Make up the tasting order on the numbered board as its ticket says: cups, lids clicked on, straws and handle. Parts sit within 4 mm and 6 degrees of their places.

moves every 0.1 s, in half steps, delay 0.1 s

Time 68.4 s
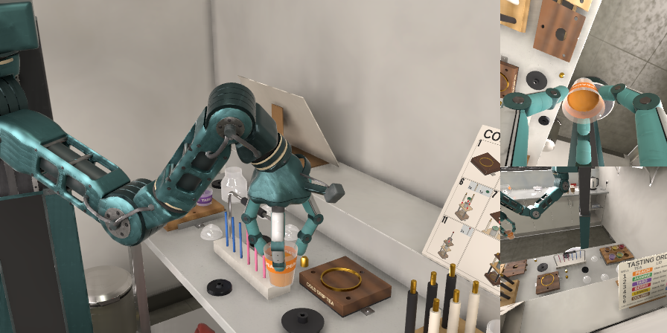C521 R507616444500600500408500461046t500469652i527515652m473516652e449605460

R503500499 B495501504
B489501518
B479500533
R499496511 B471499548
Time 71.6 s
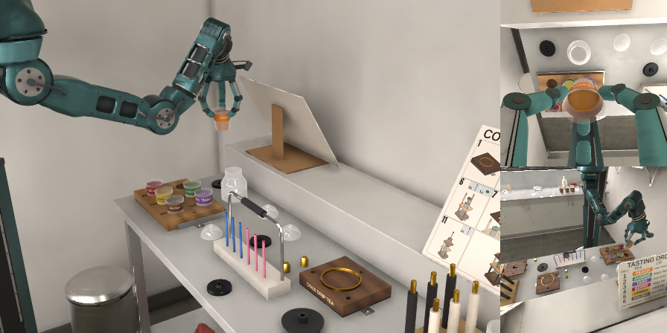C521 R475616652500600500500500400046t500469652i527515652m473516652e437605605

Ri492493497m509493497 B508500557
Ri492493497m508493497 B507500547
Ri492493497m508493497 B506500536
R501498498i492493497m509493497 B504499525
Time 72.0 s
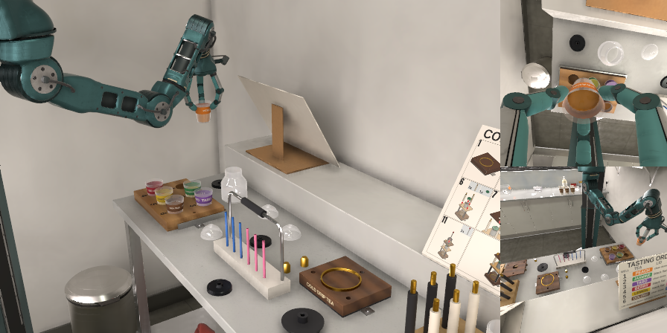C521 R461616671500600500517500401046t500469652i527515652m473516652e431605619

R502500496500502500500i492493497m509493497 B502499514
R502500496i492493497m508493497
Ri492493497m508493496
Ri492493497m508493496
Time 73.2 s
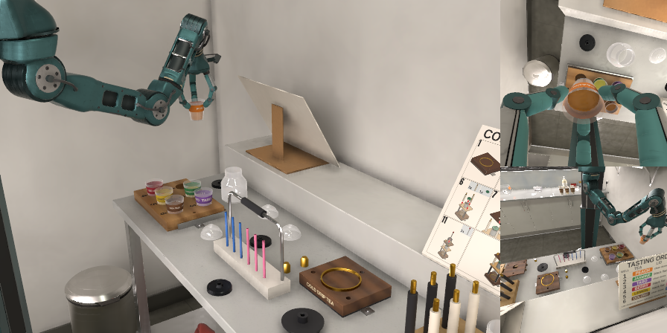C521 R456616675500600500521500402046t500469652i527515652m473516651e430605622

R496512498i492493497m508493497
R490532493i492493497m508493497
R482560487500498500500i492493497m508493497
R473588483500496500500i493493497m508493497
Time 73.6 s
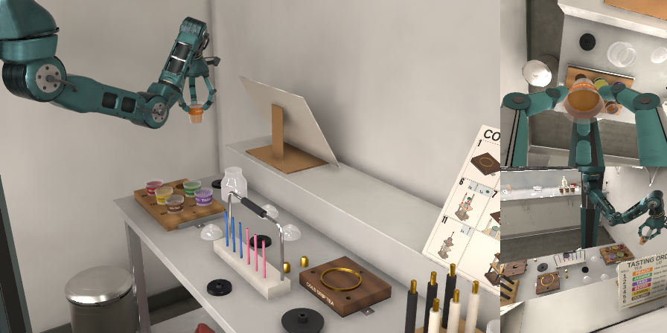C521 R455620675500600500521500402046t500469652i527515652m473516651e429608621

R467608480500496500500i493493497m508493497
R464618477500496500500i492493497m508493497
R464616477500496500500i492493497m508493497
R468608479500496500500i493493497m508493497
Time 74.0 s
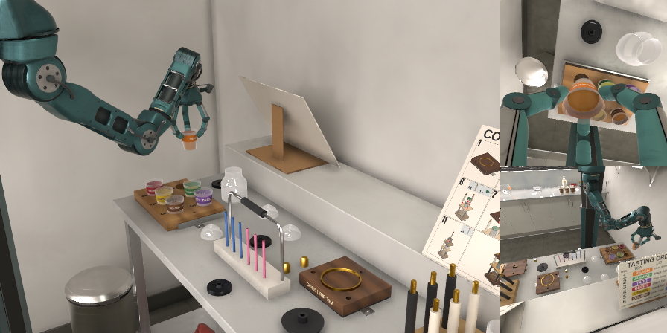C521 R449642671500600500524500403046t500469652i527515652m473516651e420625613

R473590483500496500500i493493497m508493497
R480566486i493493497m508493497
R488538492i493493497m508493497
R496514498i493493497m508493497
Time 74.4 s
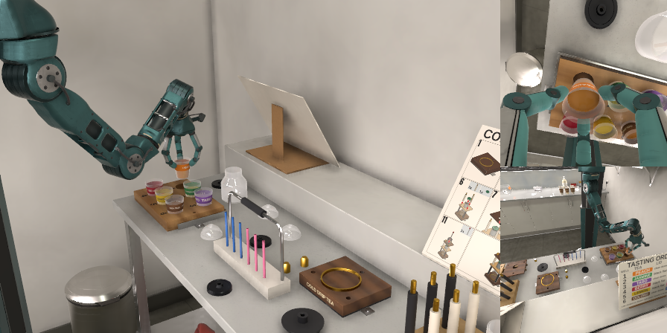C521 R443662667500600500526500403046t500469652i527515652m473516651e412636604

R500502500i493493497m508493497
Ri493493497m508493497
Ri493493497m508493497
R500506500i493493497m508493497
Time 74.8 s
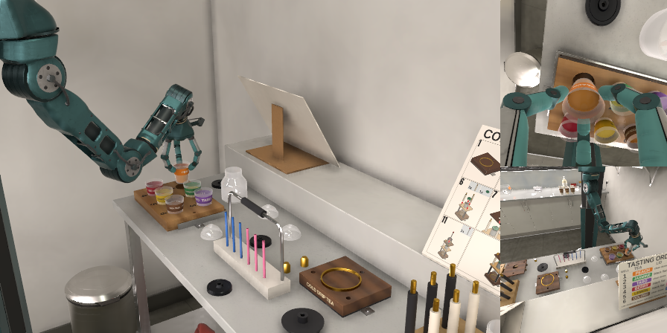C521 R442664666500600500526500403046t500469652i527515652m473516651e411637603

R500520500i493493497m508493497
R500528500i493493497m508493497
R500530500i493493497m508493497
R500530500i493493497m508493497
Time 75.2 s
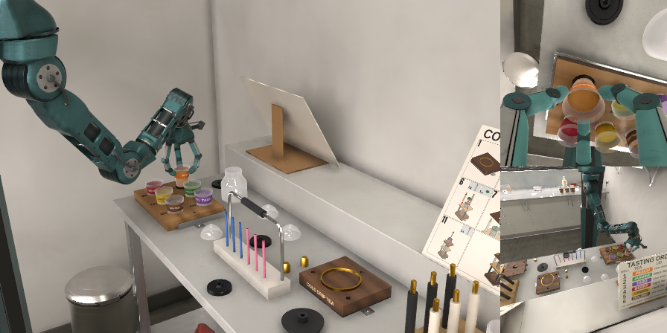C521 R442668667500600500526500403046t500469652i527515652m473516651e411638602

R500528500i493493497m508493497
R500520500i493493497m508493497
Ri493493497m508493497
Ri493493497m508493497
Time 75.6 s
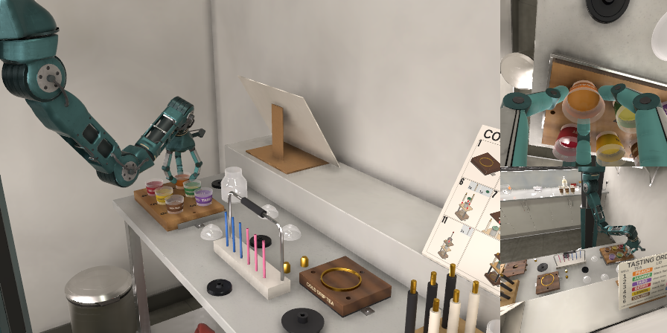C521 R442673667500600500526500403046t500469652i527515652m473516651e409639601

Ri493493497m508493497
Ri493493497m508493497
Rt500503499i496496499m504496499
Rt500499500i499500500m501500500
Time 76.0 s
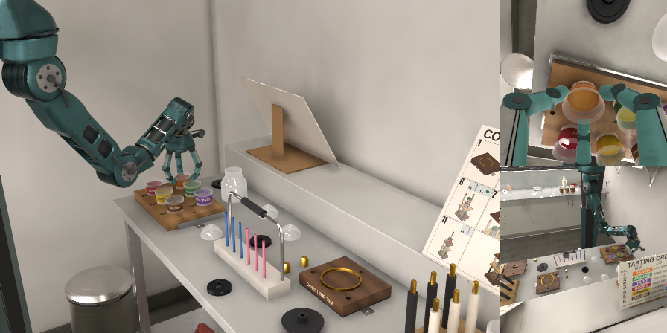C521 R442674667500600500526500403046t500469651i527515652m473516651e409639601

Ri501500500m499500500
Rt500498500i501501500m499501500
Rt500498500i502501500m498501500
Rt500497500i502501500m498501500
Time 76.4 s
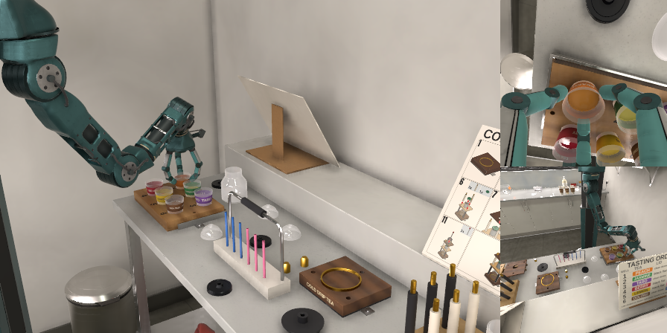C521 R442673667500600500526500403049t500467652i528516652m471517652e409639601

Rt500495500i506503500m495503500
Rt500495500
hold
hold
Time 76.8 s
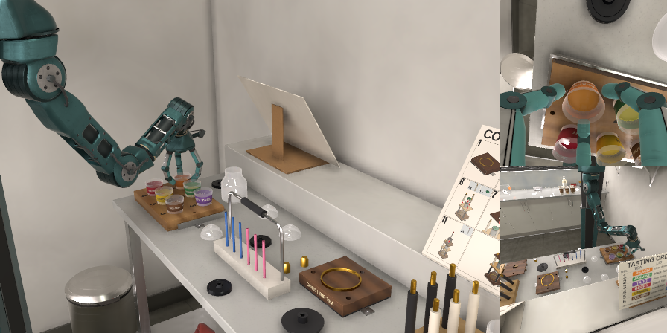C521 R442673667500600500526500403059t500462652i533519652m467519652e409639601

Rt500499500m499501500
Rt500499501
R500488500
R500470500i501500500
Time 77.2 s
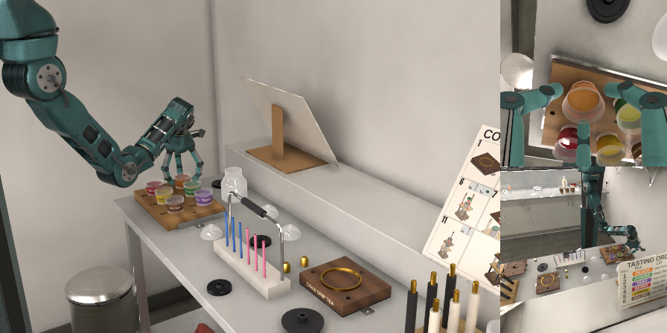C521 R442673667500600500526500403063t500460652i534520652m466520652e409639601

R500456500
R500456500
R500466500
hold
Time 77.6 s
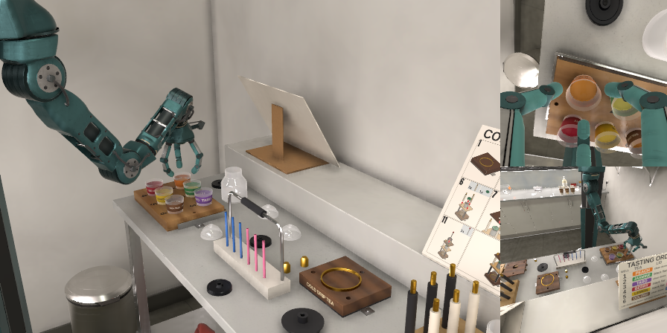C521 R442666667500600500526500403064t500460653i535520652m465520652e411638603

hold
R500500500
hold
R510498493500502500500t500506500i496498501m504498501
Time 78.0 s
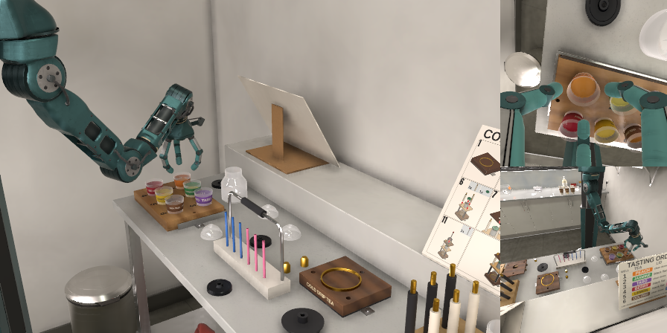C521 R442664667500600500526500403064t500460653i535520652m465520652e411637603

R529496480502508501500t500512500i491495501m509495501
R555492466504516502500t500512500i490494500m510494500
R580490451505524503500t500513500i489494500m511494500
R596486441509532504500t500513500i489493500m511493500
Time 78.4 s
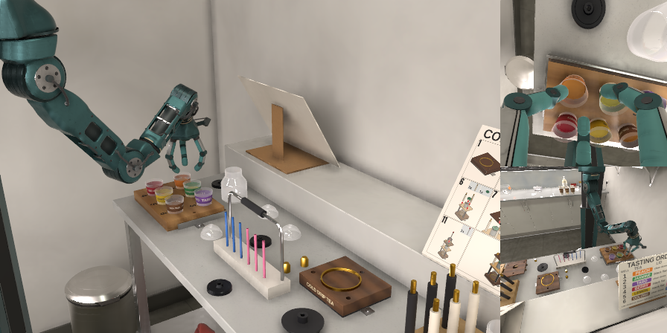C521 R448663663500600501520501402047t500470653i528516653m472516653e414637601

R604484433512538503500t500512500i489494500m511494500
R604486432510542502500t500506500i495497500m505497500
R604490432510544502500t500503499i494497499m506497499
R604502433511544501500t500504499i495497498m505497498
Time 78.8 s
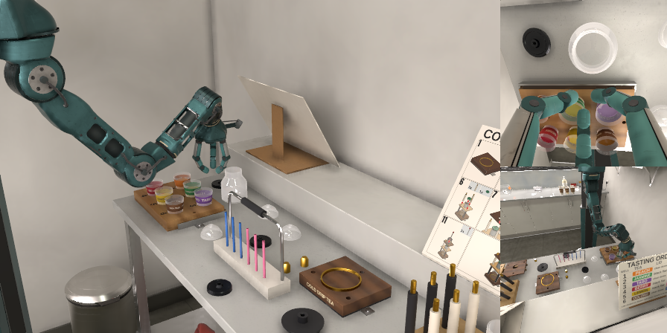C521 R470660649498600509492509401021t500483653i517510653m483510653e423636593

R604516433510542498500t500501500i497498500m503498500
R599528438510536498500t500502499i497498498m503498498
R590536443508530497500t500499501i500500501m500500501
R573536452506524496500t500499500
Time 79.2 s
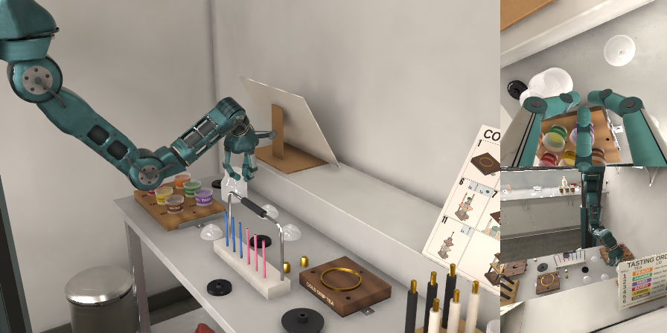C521 R493662635501598517462516409013t500486652i513508652m487507652e430635584

R551528466503516497500
R530516483501508498500
R511506494
hold
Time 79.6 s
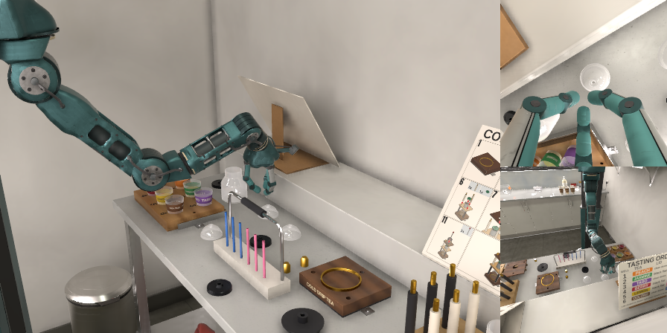C521 R505668627504598520451520415014t500485652i513508653m487508653e434633580

hold
R500500500
R500504500
R500518504
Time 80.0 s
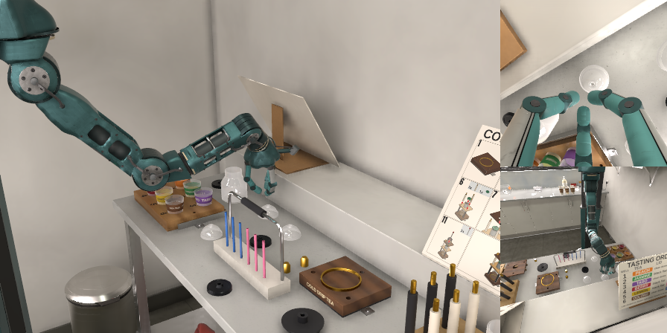C521 R505669627505598520451520415014t500485652i513508653m487508653e434633580

R499532511
R498534510
R499530506501502498500
R501524503
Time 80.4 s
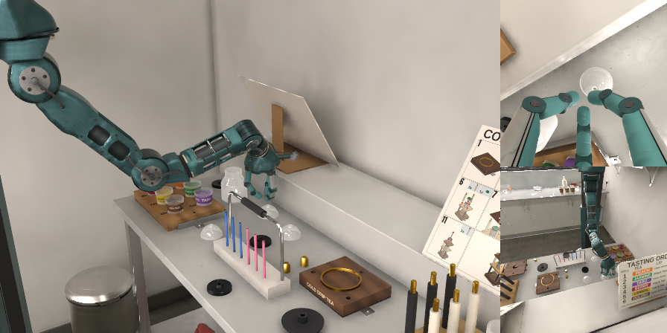C521 R505674629505598520451519415014t500485652i513508653m487508653e433634581

R500518500
R500510500
R496508498
R486506496
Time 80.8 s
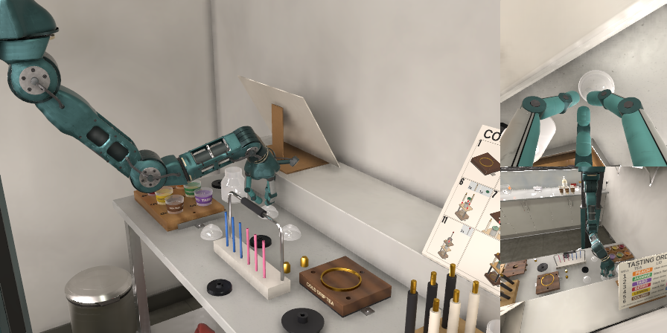C521 R506677629506598520450520416013t500485652i512507652m487508653e432634581

R477504494i503501501
R473504492
R475504493i504502501
R485502495i504502502
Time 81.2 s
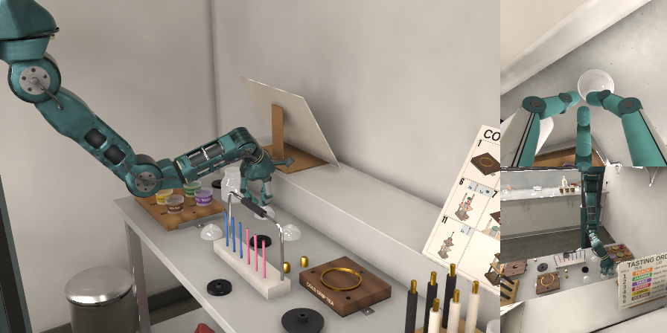C521 R502678628506598520451521416013t500485652i511507651m487508653e428637580

R495500497
R502490501
R506480501i503502502
R505482503i501500500
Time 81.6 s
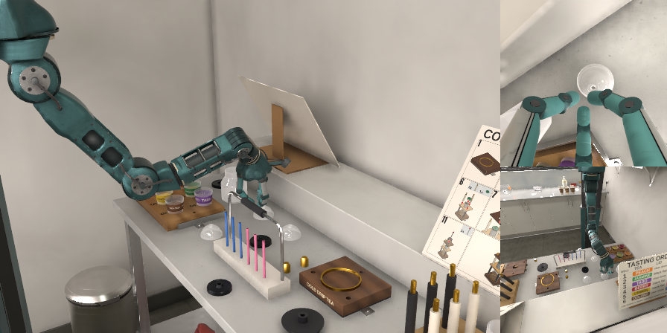C521 R500677627506598520450520416015t500485652i514508653m487508653e427638579

R500494500i499499499
hold
hold
R503500497495500502500t500497500i502501500m497502500
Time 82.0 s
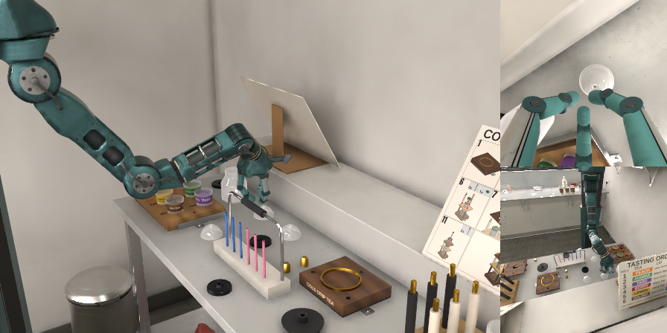C521 R501675628506598520450520416015t500485652i514508653m487508653e428638579

R507500494487500505500t500491500i507504500m492504500
R510498493480500506500t500486500i512507500m488507500
R508498493478500505500t500483500i515509500m485509500
R508498493480500504500t500483500i516509500m484509500
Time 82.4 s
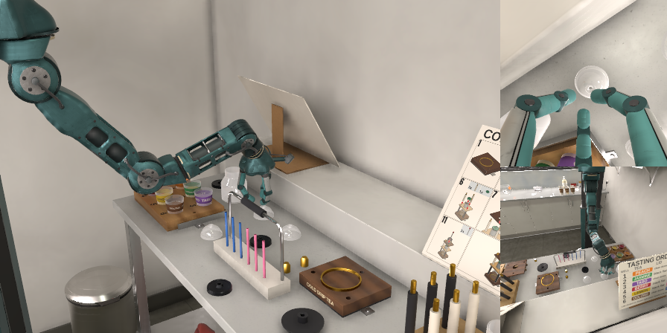C521 R502675626503599511450511414029t500477652i519511652m481511653e431635582

R507500494485500504500t500485500i514508500m486508500
R503500497t500491500
hold
hold
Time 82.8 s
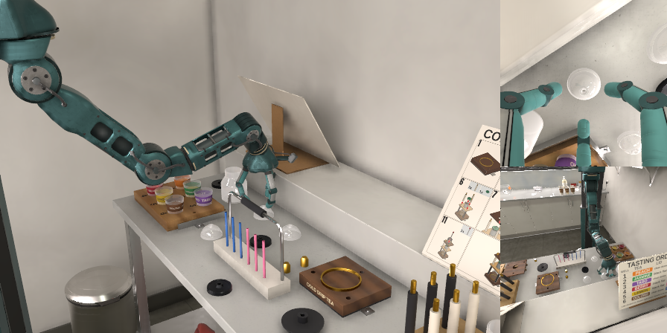C521 R503675625500600500450500414067t500458652i536521653m464521653e434631585

hold
R504524500
R511546501498498499500
R509552500
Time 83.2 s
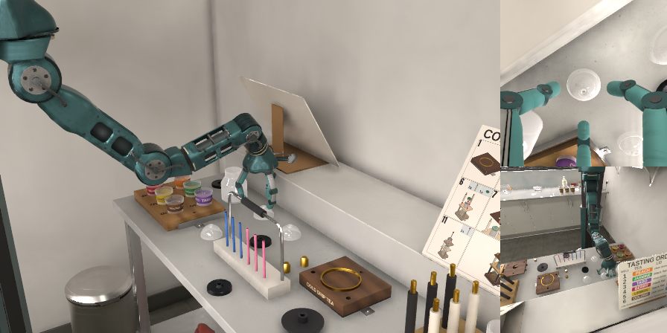C521 R503675625500600501450501413070t500457652i538522652m463522653e434631584

R504542500500500500500
R500526500
hold
R498506499
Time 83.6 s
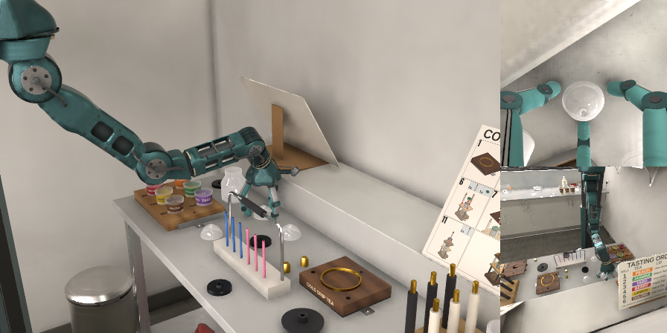C521 R505685625500600500450500413070t500457652i537522652m463522652e435631585

hold
Rt500503500i498499500m502499500
Rt500508500i493496500m507496500
Rt500512500i490494500m510494500
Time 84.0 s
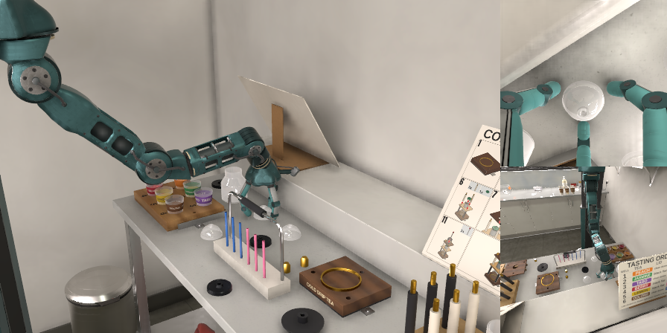C521 R505685625500600500450500413070t500457652i537522652m463521652e435631585

Rt500510500i490494500m510494500
Rt500505500i496498500m504497500
Rt500501499
Rt500504498i494497498m506496498
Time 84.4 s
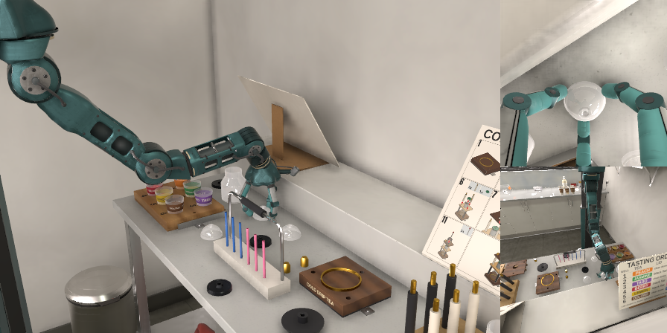C521 R504685625500600500450500413055t500467653i531518653m467519653e435631585

hold
R500502500t500505499i493496498m507496498
R499482502
R494454504
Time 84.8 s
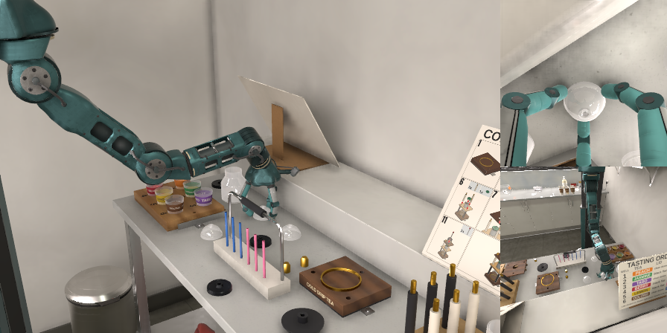C521 R504685625500600500450500413054t500467652i531518652m468518652e435631585

R478424514500496500500
R459408527500490500500
R439408542500484500500
R419420555499478502500
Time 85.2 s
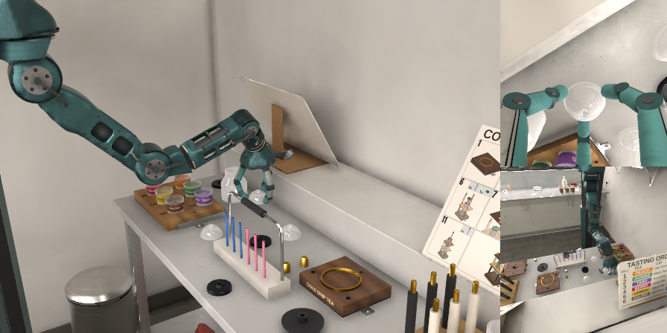C521 R500671628501600500453500412053t500467652i530518652m469518652e433631586

R407438563499472502500
R400454568499466502500
R395470570499464502500
R392482571499464502500
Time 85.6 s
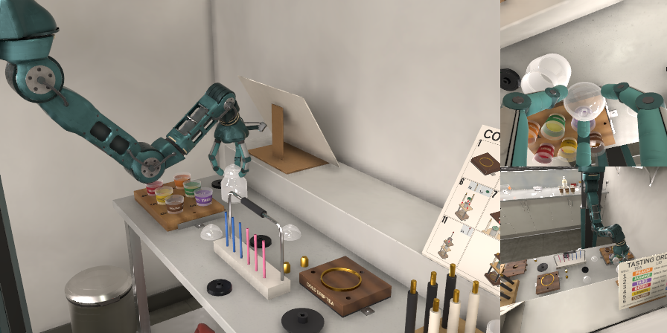C521 R481657641501600500472500404053t500467652i530517652m469518652e428633593

R392498571499464502500
R395514570499464502500
R404530566501470503500
R416538558501476503500
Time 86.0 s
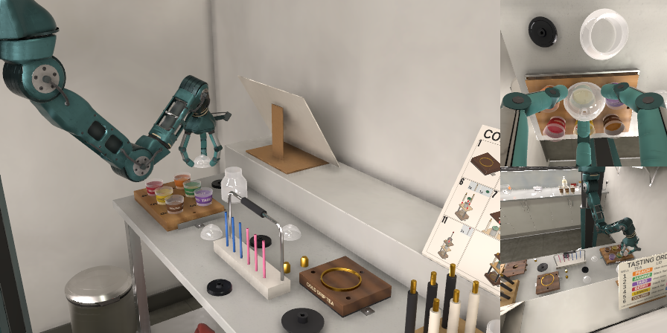C521 R457656656501600499499499400053t500467652i530517652m469518652e418635600

R436536543502484501500
R459526527502490501500
R482514511
hold
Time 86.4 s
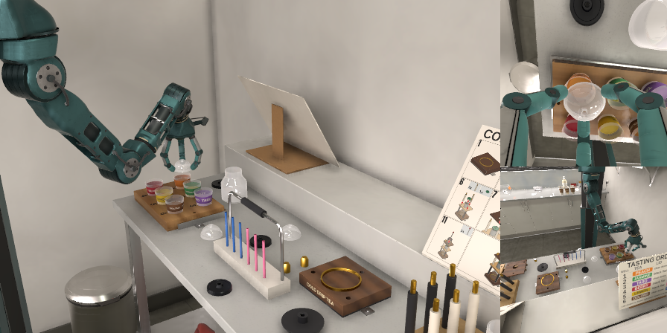C521 R443663666500600500512500401053t500467652i530517652m469518652e411638603

R500500500
R500500500
R500502500
R501514503
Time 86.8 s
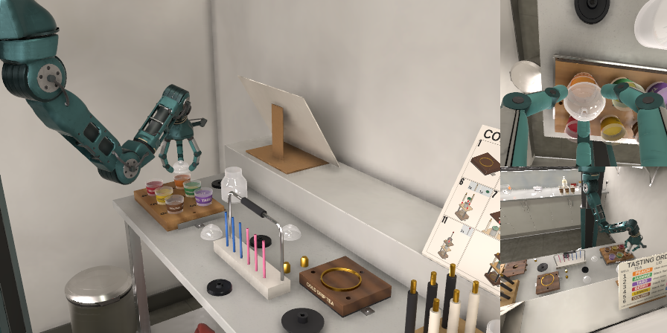C521 R442664666500600500513500401053t500467652i530517652m469518652e410638603

R501524503503500499500
R501524503
R502520501
R500512500
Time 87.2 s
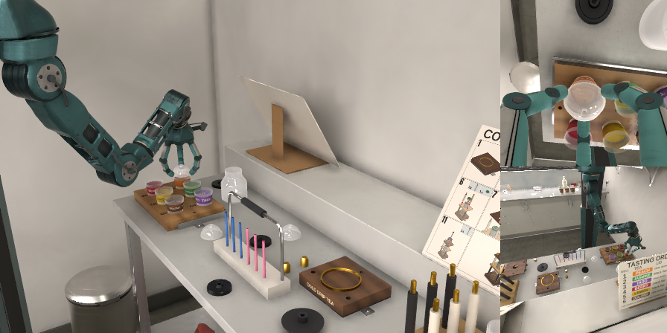C521 R442668667500600501513501401053t500467652i530517652m469518652e409639601

hold
hold
Rt500503499i496498499m504498499
Rt500501500i499499500m501499500
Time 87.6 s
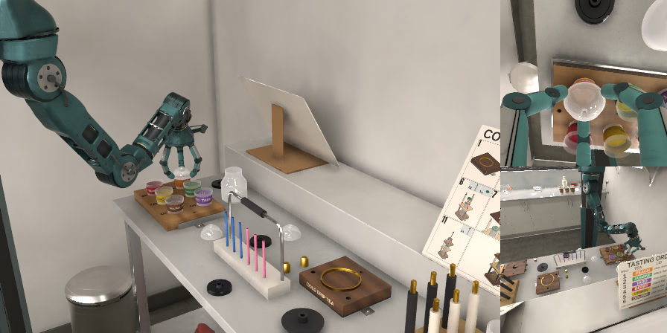C521 R442669667500600501513501401053t500467652i530517652m469518652e409640601

Rt500499500i501500500m499500500
Rt500499500i501501500m499501500
Rt500498500i502501500m498501500
Rt500497500i502501500m498501500
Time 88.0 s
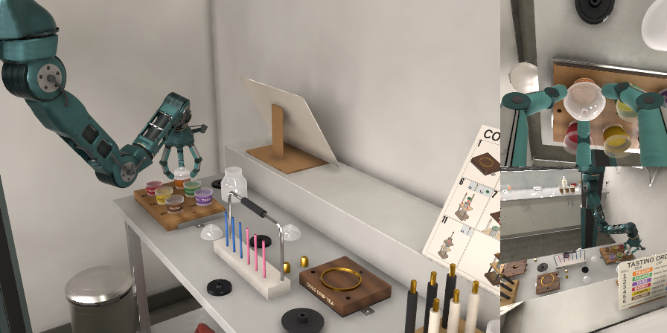C521 R442669667500600501513501401056t500466652i532518652m468519652e409640601

Rt500496500i503502500m497502500
Rt500496500i502501500m498501500
Rt500497500m499500500
Rm501500500
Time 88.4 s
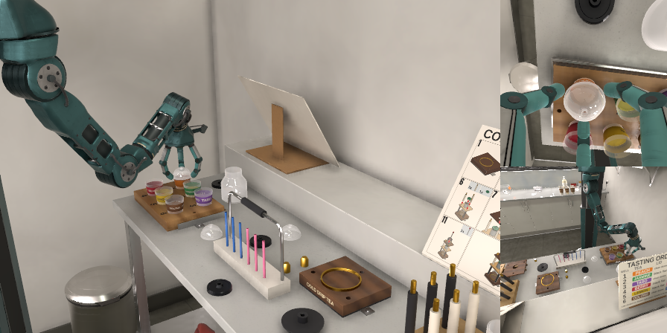C521 R442669667500600501513501401062t500462652i534520653m465520652e409640601

hold
hold
R500494500
R500468500
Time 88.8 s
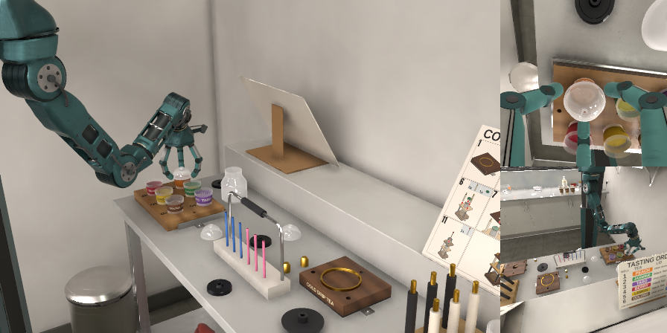C521 R442669667500600501513501401063t500461652i534520653m465520652e409640601

R500448500
R500462500
R500486500
hold
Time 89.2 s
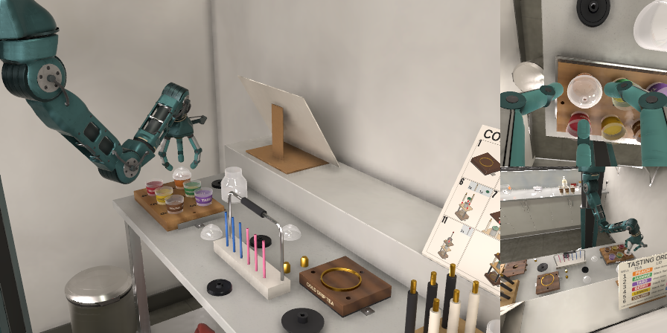C521 R442662667501600502513501401063t500461652i534520653m466520652e410638603

hold
Rt500503500i497499500m502499500
Rt500505500i496497500m504498500
Rt500505500
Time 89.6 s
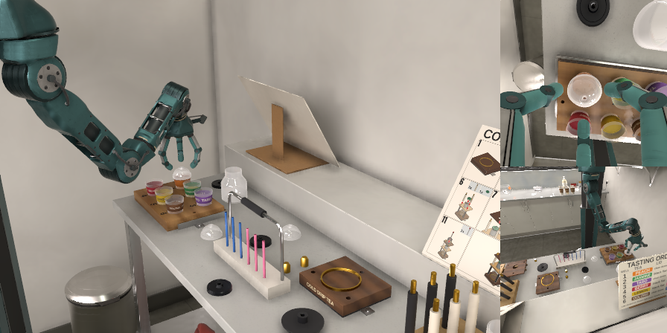C521 R442661667500600501513501401062t500461652i534520653m466520652e411638603

Rt500505500i496497500m504498500
Rt500505500i496497500m504498500
Rt500505500i496497500m504498500
Rt500505500i496497500m504498500
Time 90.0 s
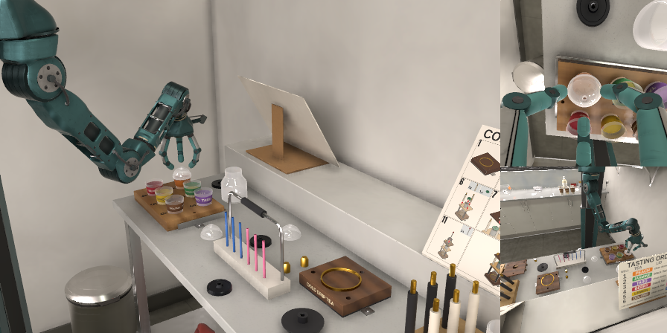C521 R442662667500600501513501401050t500468652i529517652m470517652e411638603

Rt500505500i496497500m504498500
Rt500505500i496497500m504498500
Rt500505500i496497500m504498500
Rt500505500i496497500m504498500
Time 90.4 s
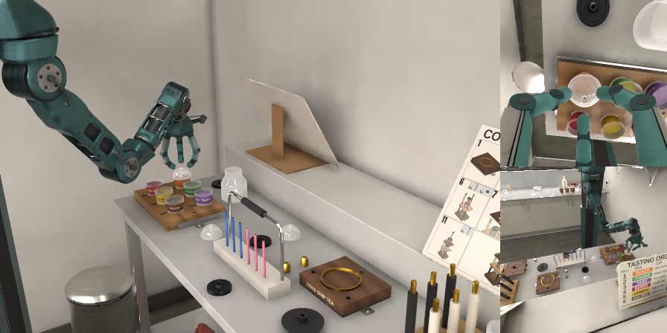C521 R442662667500600501513501401041t500473652i525514652m474515652e411638603

Rt500505500i496497500m504498500
Rt500505500i496497500m504498500
Rt500505500i496497500m504498500
Rt500505500i495497500m504498500
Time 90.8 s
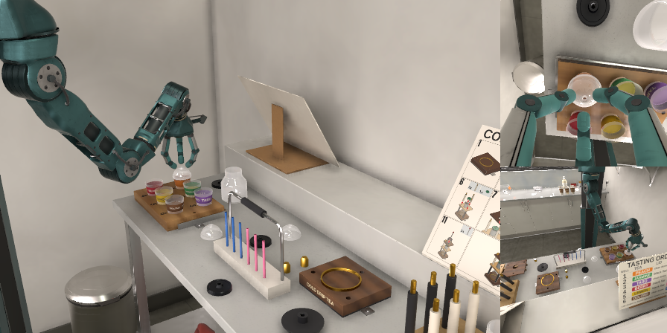C521 R442662667500600501513501401028t500480652i519511653m479512652e411638603

Rt500505500i495497500m504498500
Rt500505500i495497500m504498500
Rt500505500i495497500m504498500
Rt500505500i495497500m504498500
